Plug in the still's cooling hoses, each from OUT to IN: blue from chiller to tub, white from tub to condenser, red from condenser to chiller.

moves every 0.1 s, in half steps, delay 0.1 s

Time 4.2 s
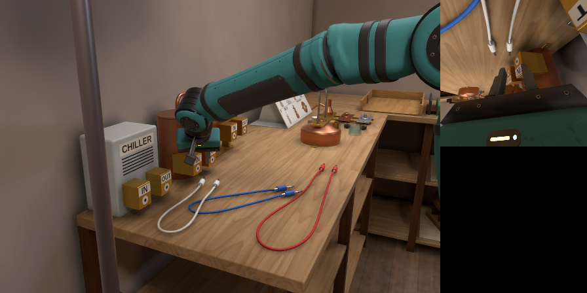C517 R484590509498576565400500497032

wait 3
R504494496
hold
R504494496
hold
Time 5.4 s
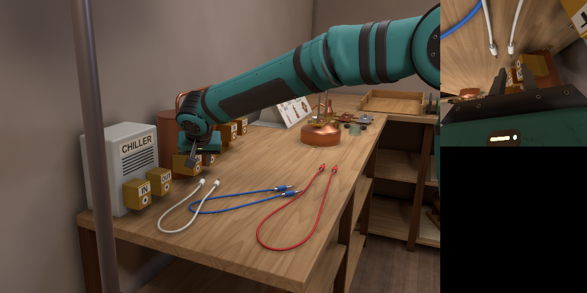C517 R485593508498577564400500498032

R506574500500508500500
R504560510
R502540520
R500526524500502500500
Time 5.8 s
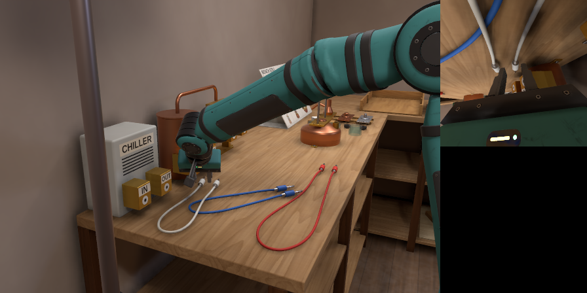C517 R485605509501577564400500502032

R498514520
R498508514
R500504506
R502498502
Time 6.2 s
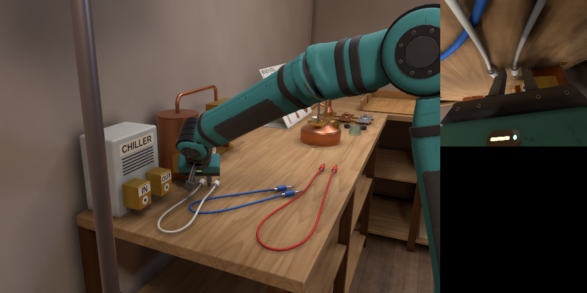C517 R485609512502577564400500503032

hold
R502496498500500500468
hold
hold
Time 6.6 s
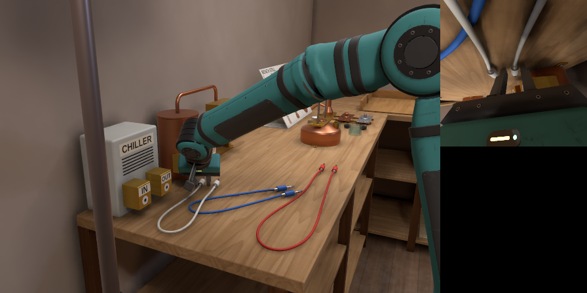C517 R485609513502577564400500503017

hold
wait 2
R512484504500502500500
R526470513500504500500
R555454529500510500500
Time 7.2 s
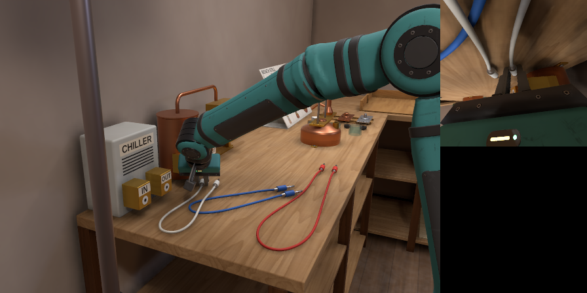C517 R485608513502577564400500503014

R580450545500514500500
R599458559500516500500
R605468571500516500500
R604480576502516500500
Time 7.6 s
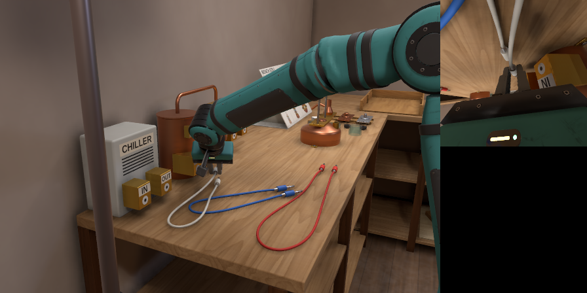C517 R497601520506577563400500510014

R601488583502516498500
R596496589502516498500
R593504594502518500500
R586516597500518500500
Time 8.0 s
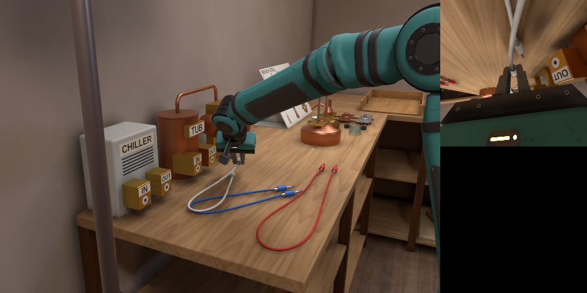C517 R515599535513577562402500519014

R579524595500516500500
R562534583502514500500
R547538566502512499500
R529532541502510499500
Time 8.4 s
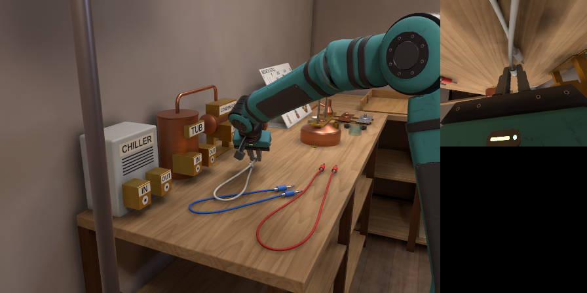C517 R529603552519577561404500529014

R518522522
R508522510
hold
hold
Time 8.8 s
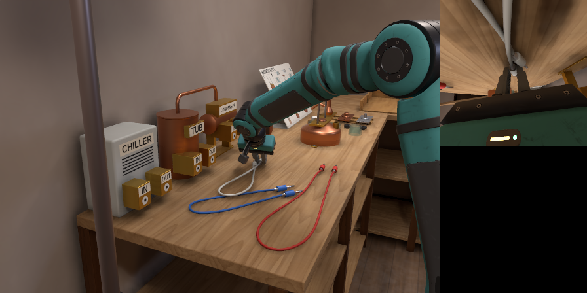C517 R533608558521577561406500533014

R501500496
hold
R499498496
R496486499500498500500
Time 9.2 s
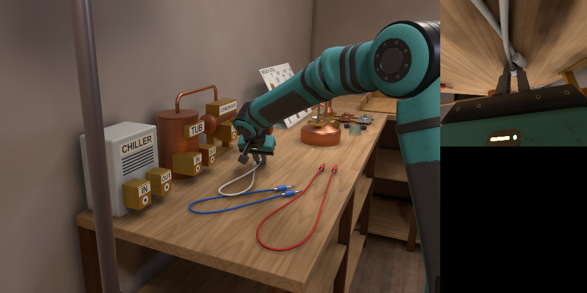C517 R533608558521577561406500533014

R487474505500494500500
R464468523500486500500
R443476538500478500500
R440500542500476500500
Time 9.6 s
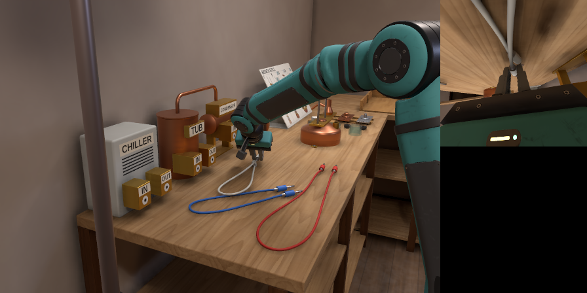C517 R529604560519577561404500529014

R453522534500480500500
R472524519
R487518507
R496508501
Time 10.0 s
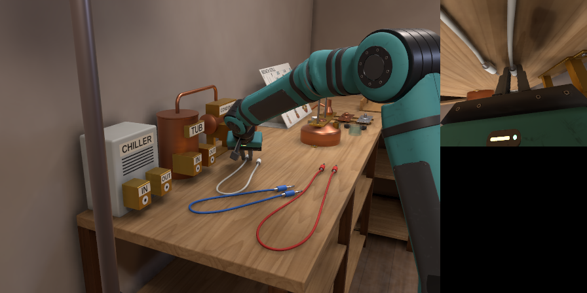C517 R521608566512577563402501518014

hold
hold
R502498498500500500518
hold
hold
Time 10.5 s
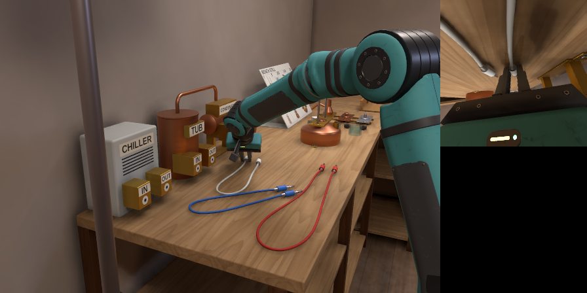C517 R521609566512577563402501518021

hold
R502494498
R502480498
R503464493500502502500
R510448468500514502500
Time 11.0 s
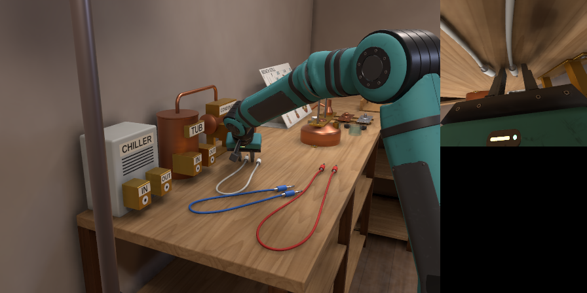C517 R521608566512577563402501518032

R521446437500528500500
R527454406500542500500
R534468390500548500500
R536480381500552500500
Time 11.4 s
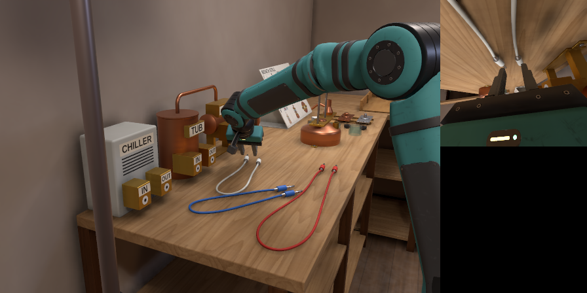C517 R524600557520577561405500532032

R538482378502552499500
R537482375500554500500
R537482374499554498500
R536484374499554498500
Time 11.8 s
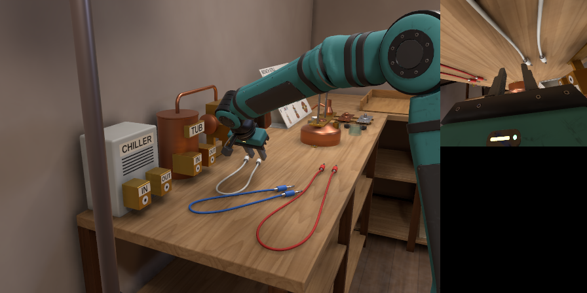C517 R530597536538577552420499559032

R536484376499552498500
R534484377499552499500
R532484384500548500500
R525488407498540499500
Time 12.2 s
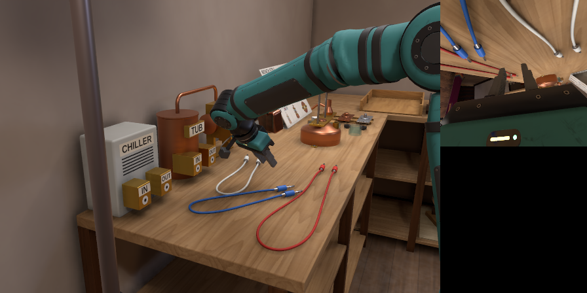C517 R536594515552577538442499582032

R519490434498528499500
R510494464498516499500
hold
hold
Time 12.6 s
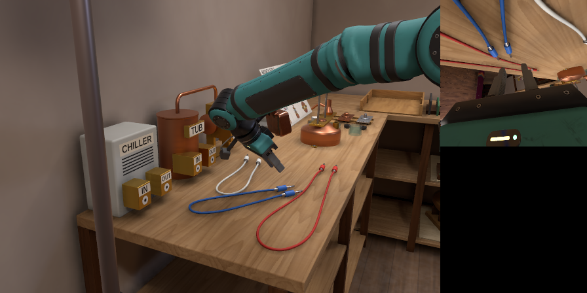C517 R539592502559576527459499591032

hold
R506512501
R511526500499502502500
R516550503499504502500
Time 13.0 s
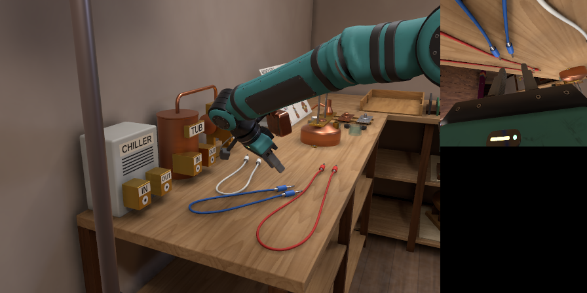C517 R539593501559576526460500591032

R515564505
R514564504500502500500
R508552501
R503534499
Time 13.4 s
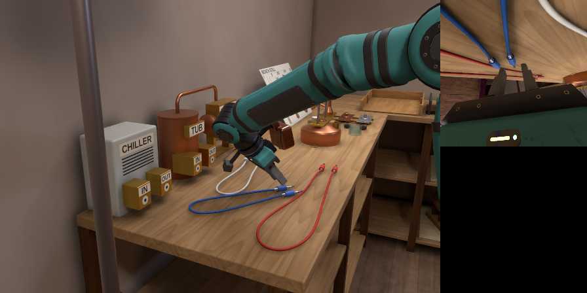C517 R541603502559577525461500592032

R501522498
R501510498
hold
hold
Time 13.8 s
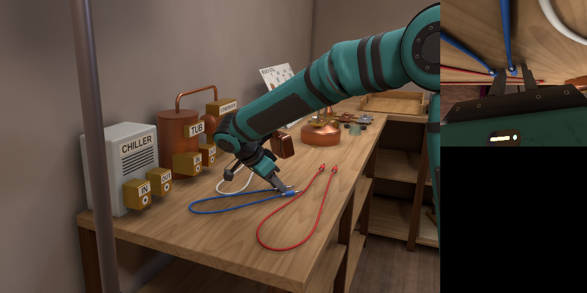C517 R542609502559577525461500592032

R501498498500500500468
hold
hold
hold
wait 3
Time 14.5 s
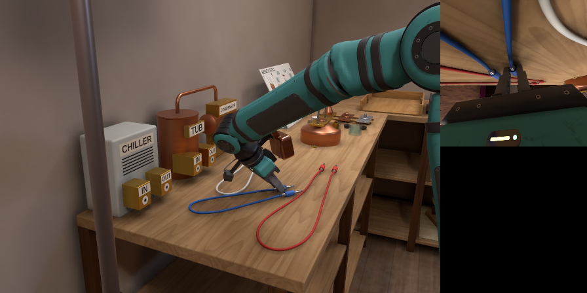C517 R542609502559577525461500592014

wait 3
R501480498500492500500
R496462498500482500500
R483444495500462500500
R468440489502444501500
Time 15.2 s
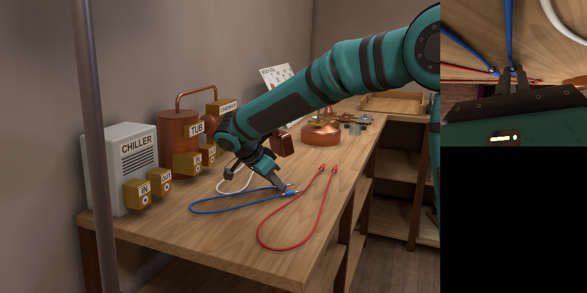C517 R541606502558577527457501590014

R451444482502430501500
R439452476502424501500
R431462473500422500500
R425468469500422500500
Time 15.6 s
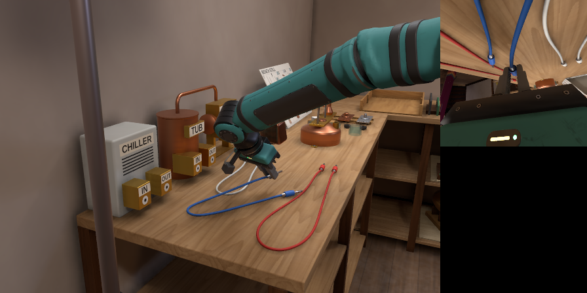C517 R534597500544576547427500568014

R424476466501424502500
R422480463501424502500
R421486461501422502500
R417488459501422502500
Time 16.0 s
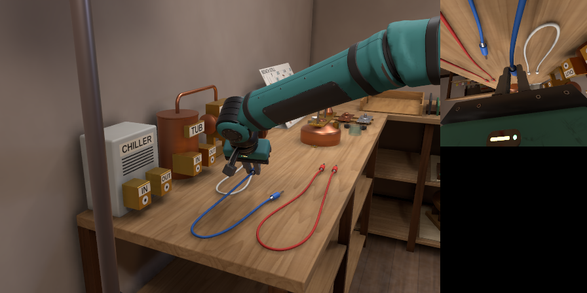C517 R520593495519576562404501528014

R418496459500422502500
R418500457500422502500
R421504456500424502500
R423508454500426502500
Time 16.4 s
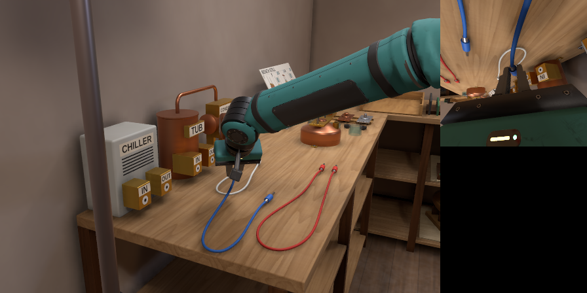C517 R505592488488576564402501481014

R429510458499430502500
R436514462501436503500
R443518467501440503500
R447522471499444502500
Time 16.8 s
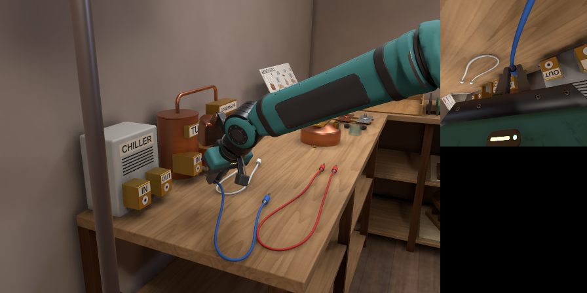C517 R492594481463576553419501441014

R449524474499446502500
R454522481499452501500
R463516486500460503500
R475510493500474503500
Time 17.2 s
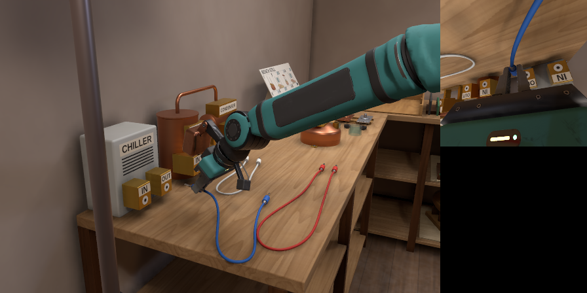C517 R483598476447576538442501418014

hold
hold
hold
R498498501
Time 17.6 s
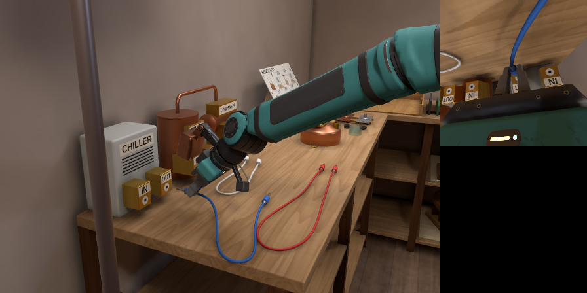C517 R480599475442575532452500412014

R489498506499498498500
R478500510498496496500
R471500514498494496500
R471498513
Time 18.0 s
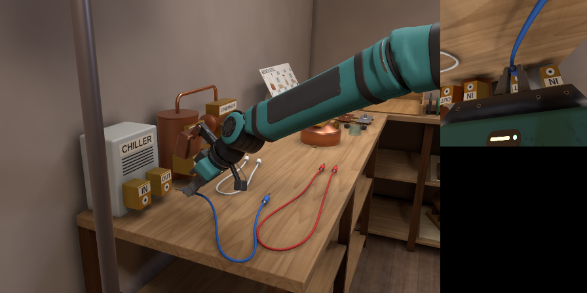C517 R478600476443576531453500412014

R474496511
R476496510
R476496510
R473496514501500502500
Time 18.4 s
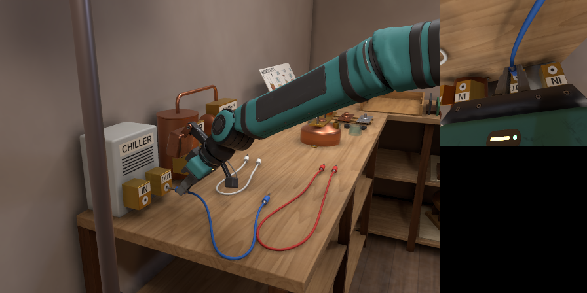C517 R473600479443577529454500411014

R472498515
R472498515502500504500
R471498515
R470500515
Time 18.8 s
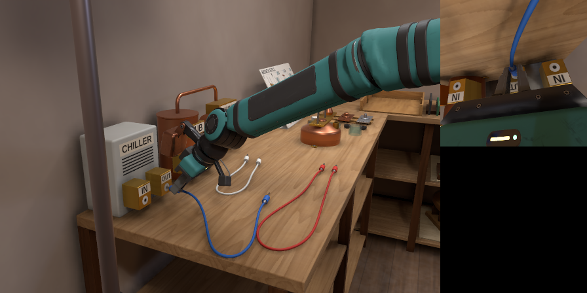C517 R469600481443577529455500411014

R469498518
R469498518504500507500
R474498515
hold
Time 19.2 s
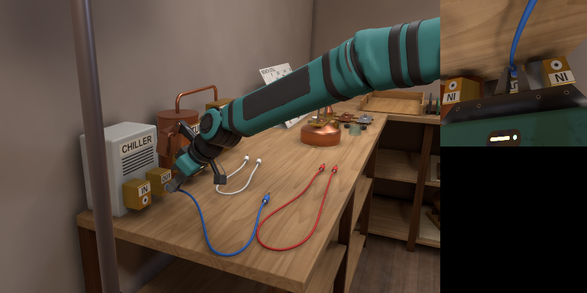C517 R466600482444578528454500411014

R491498505503500505500
R504498498504500503500
R507498496503500501500
hold
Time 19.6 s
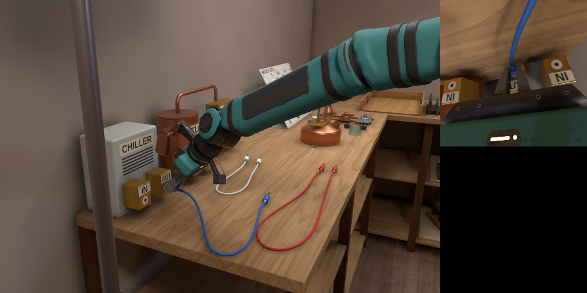C517 R466600482444578528454499411014

R505498497501500502500
hold
hold
R504496498500500500500 B500500500
hold
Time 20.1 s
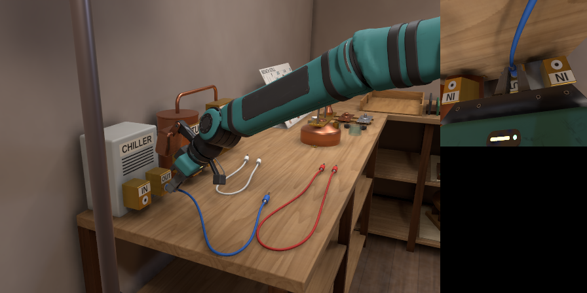C517 R466600482444577529454500411014

hold
hold
R502496499
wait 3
R502496499500500500518
hold
hold
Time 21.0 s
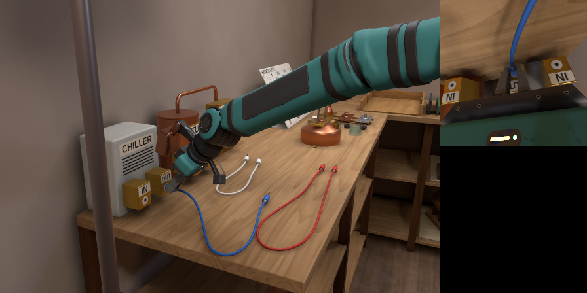C517 R466600482444578528454500411023

hold
R503498496
R508490494501500502500
R520476490
R537460488501514502500
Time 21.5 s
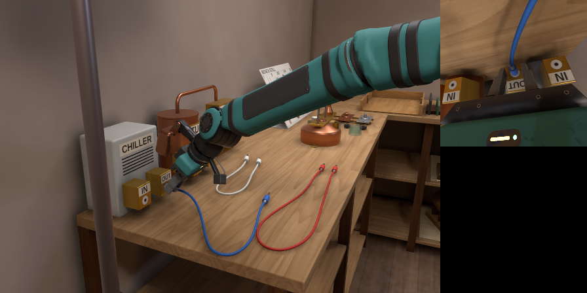C517 R467599482444577529454500411032

R555448490501534502500
R569450493501550502500
R575464500503558501500
R578478507502560499500
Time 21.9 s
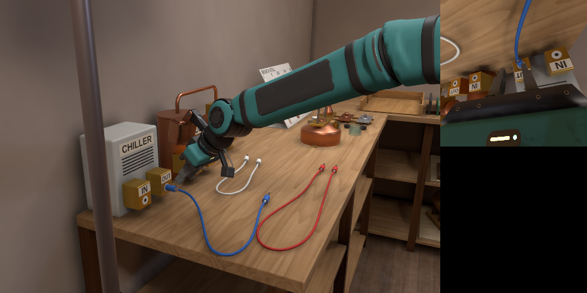C517 R475592481448577537441499420032

R582484511501564499500
R587484510500566500500
R593484511502568501500
R595486510503570499500
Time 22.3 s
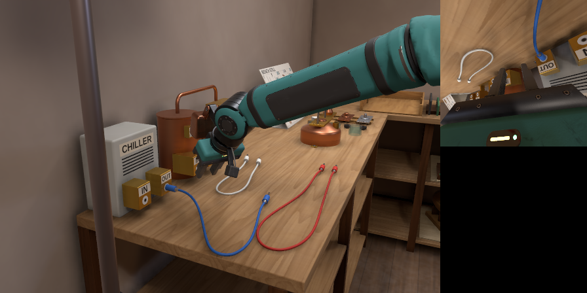C517 R491589482469577556412499452032

R596484509503570499500
R595484507501570498500
R593484506500568498500
R584486503500562498500
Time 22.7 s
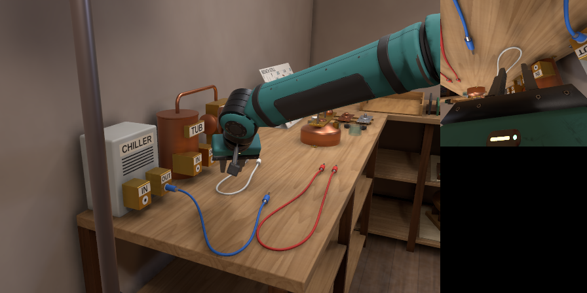C517 R508587484494577564400499492032

R566490502502550498500
R544492499502534498500
R524496499500518498500
hold
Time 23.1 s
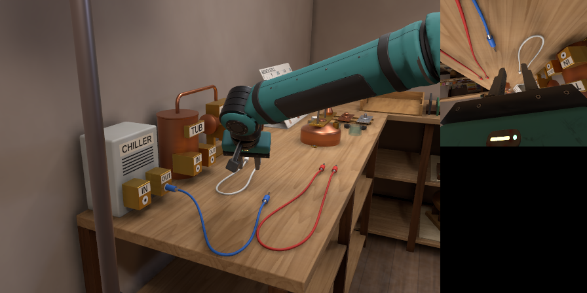C517 R518585485512576564402499520032

hold
hold
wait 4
R512514497500506500500
R524534497500510500500
